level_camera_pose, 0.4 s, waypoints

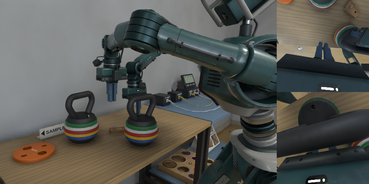R -6 283 908, 6 100 -8, -78 0 -63, 26. L -98 183 770, 0 100 1, 77 -1 64, 7. Base. Camera 412, 1 20 98, 100 -3 0
R498571477506600492422500437026 L475546442500600501577499564007 B500500500

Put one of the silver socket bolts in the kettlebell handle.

R498571477506600492423500437001 L475546443500600501576499565008
